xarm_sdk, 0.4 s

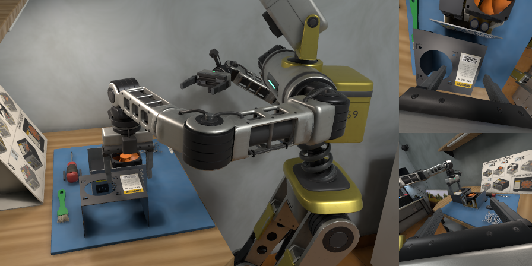R 285 -284 208, 60 80 -7, 80 -60 -4, 110. L 476 134 117, 0 0 -100, -97 -23 0, 86. Base. Camera 371 1026 612, -7 -92 -40, -100 6 2
right.set_servo_cartesian([284.5, -284.4, 207.8, -152.7, -85.5, 25.8])
right.set_gripper_position(850)
left.set_servo_cartesian([475.6, 133.9, 116.8, 179.8, 0.1, -76.6])
left.set_gripper_position(663)
base.move(0.0, 0.0, 0.0)

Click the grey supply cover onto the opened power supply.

left.set_servo_cartesian([474.6, 134.7, 100.5, 179.9, 0.1, -76.5])
